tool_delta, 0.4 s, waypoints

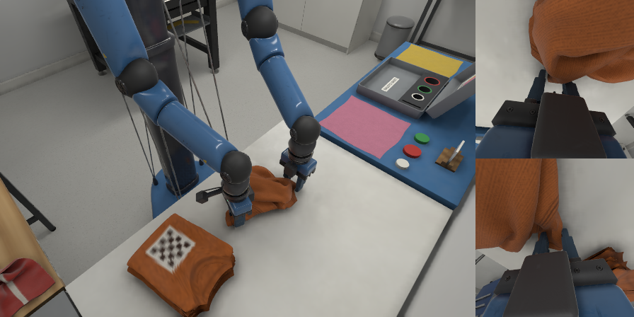R -6 721 416, 0 100 1, 39 0 -92, 29. L 172 725 540, 0 100 -1, -71 1 70, 36. Base. Camera 738, 0 75 66, 100 0 0

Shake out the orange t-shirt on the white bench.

R499500503500499500496 L500499500500500500494 B500500500
